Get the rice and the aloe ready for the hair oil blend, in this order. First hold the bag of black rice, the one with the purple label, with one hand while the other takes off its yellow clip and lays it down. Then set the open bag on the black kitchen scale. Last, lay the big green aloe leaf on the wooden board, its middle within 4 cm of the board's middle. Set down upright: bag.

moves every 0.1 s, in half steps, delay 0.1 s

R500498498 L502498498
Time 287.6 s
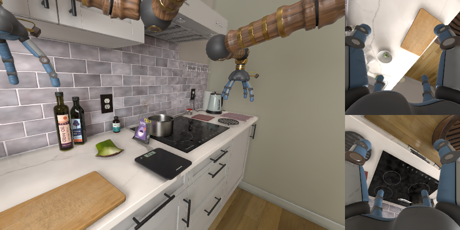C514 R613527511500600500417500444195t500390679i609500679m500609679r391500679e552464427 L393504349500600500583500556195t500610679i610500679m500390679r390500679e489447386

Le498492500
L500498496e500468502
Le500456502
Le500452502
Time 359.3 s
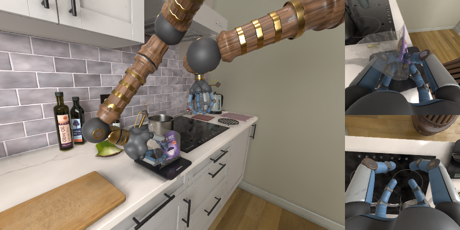C514 R548545472514599490402512487058t500461679i538500678m500539679r461500679e527480375 L494572399572545553567434466026t500516677i511499676m502470677r464501678e501457388

hold
hold
hold
hold
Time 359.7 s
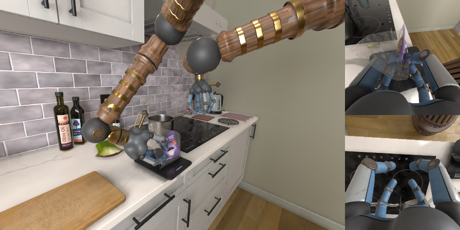C514 R548545472514599490402512487058t500461679i538500678m500539679r461500679e527480375 L494572399572545553567434466026t500516677i511499676m502470677r464501678e501457388

hold
hold
hold
hold
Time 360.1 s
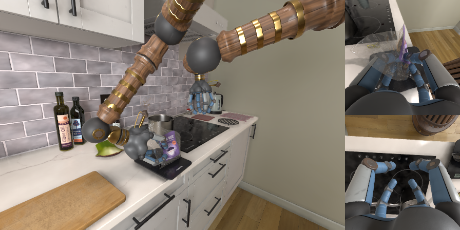C514 R548545472514599490402512487058t500461679i538500678m500539679r461500679e527480375 L494572399572545553567434466026t500516677i511499676m502470677r464501678e501457388

hold
hold
hold
hold
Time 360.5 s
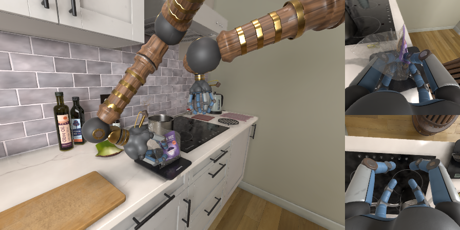C514 R548545472514599490402512487058t500461679i538500678m500539679r461500679e527480375 L494572399572545553567434466026t500516677i511499676m502470677r464501678e501457388

hold
hold
hold
hold
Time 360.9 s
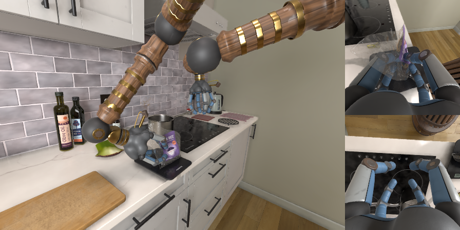C514 R548545472514599490402512487058t500461679i538500678m500539679r461500679e527480375 L494572399572545553567434466026t500516677i511499676m502470677r464501678e501457388

hold
hold
hold
hold
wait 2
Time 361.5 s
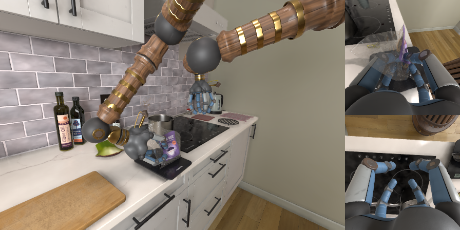C514 R548545472514599490402512487058t500461679i538500678m500539679r461500679e527480375 L494572399572545553567434466026t500516677i511499676m502470677r464501678e501457388

hold
hold
R519496508
R540492519 Lt500510504i507501503m498497502r499499501
R563488529 L500498498t500549511i553501512m498459508r463499507
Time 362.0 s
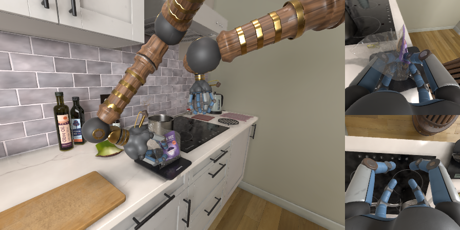C514 R549545472514599490402512487058t500461679i538500678m500539679r461500679e527480376 L494572399572545553567434466026t500516677i511499676m502471677r464501678e501457388

R578486539 Lt500584505i586501507m498433505r439499503
R588486544 Li586501498m499437500r435499498
R590484544e528502570 L502498498t500545492i557500491m500453493r456500494
R590484544e532502570 L500498498t500522493i526500492m498470493r479500495
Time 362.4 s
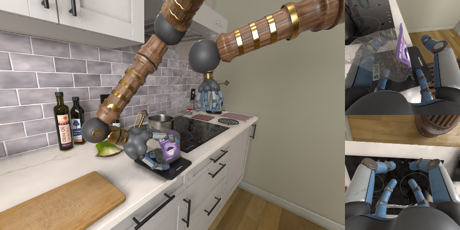C514 R565542481513599489402512487058t500461679i538500678m500539679r461500679e531479387 L494572399572545553567434466152t500590685i584500687m502418685r411500684e500457388

R588486544e534500570 Lm496471492r484497495
R582486544e535496566 L496504498m495470490r485496495
R574486539e533496560 L494504495m494468489r484496495
R557488529 L481494490m493466487r484495494
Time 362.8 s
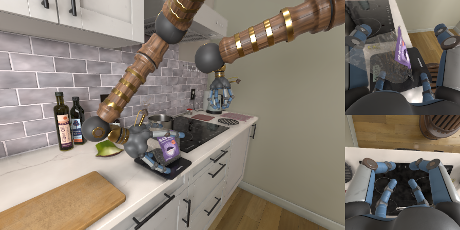C514 R584539491513599489402512487058t500461679i538500678m500539679r461500679e537479401 L494571399572545553567434465185t500611679i609500679m505406683r397503681e500456388

R538492518 L466482484t500498500m492467486r485495494
R517494506 L450468478m492470486r490495495
L440456475m491478489r500499499
L431442472498498500500m495490494r507501502e459468491
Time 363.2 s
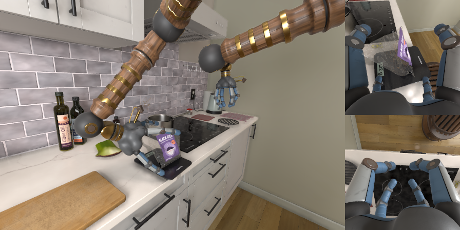C514 R593538496513599489402512487058t500461679i538500678m500539679r461500679e541478408 L488567397572545553567434465195t500610678i609500679m500379674r382498675e497454388

R498496496 L427436470496496502500m501513507r508502503e461462491
L429438472487490509500m504520510r506502503e480450498
L434446478478486514500m504518509e500442504
L430464492474482517500m502510504e502452502
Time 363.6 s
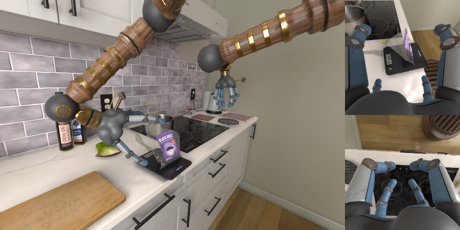C514 R592538496514599490402512487058t500461679i538500678m500539679r461500679e541478408 L472554391568550553570435472195t500610678i609500679m498380674r389500678e491445387

L423486503474482517500m501505502
L416498515474482517500
L417510519474482517500
L422514527474482517500
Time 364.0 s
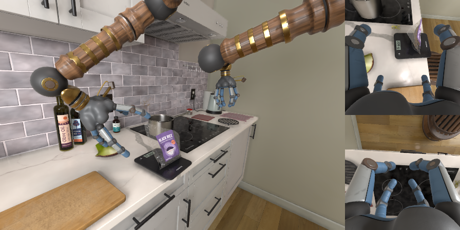C514 R593538496514599490402512487058t500461679i538500678m500539679r461500679e541478408 L455551392554568550580440494195t500609679i609500679m500390679r390500679e492438387

R502498496 L430518534474482519500e517504506
L440522546474482519500e527506511
Re504500504 L451526557476482519500e535518510
L462532568475482521500e543526511
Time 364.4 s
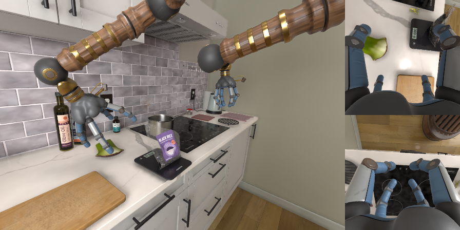C514 R592538495514599490402512487058t500461679i538500678m500539679r461500679e541478407 L438555399539583540586451516195t500609678i609500679m500391679r390500679e496438388

L467534575473482521500
L471538577474482519500
L473540579476482519500
L471540577475482521500e516556500
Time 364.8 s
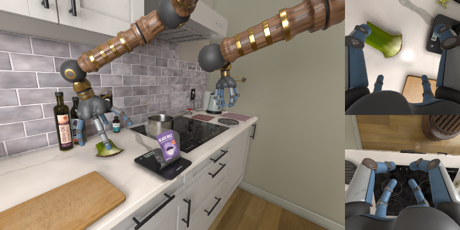C514 R593538496514599490402512487058t500461679i538500678m500539679r461500679e541477407 L429563414523594526588468536195t500609678i609500679m500391679r390500679e504444390

L476544572475482521500e511562495
L484552555476482519500e501570490
R500496498 L492556537478484518500
L498552518484488514500
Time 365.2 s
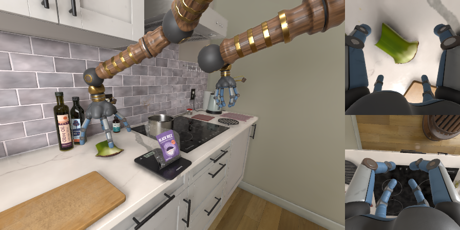C514 R593538496514599490402512487058t500461679i538500678m500539679r461500679e541478407 L423573428508599509585489552195t500609678i609500679m500391679r390500679e506456389

L502540504491492509500
L502522498495496506500
hold
hold
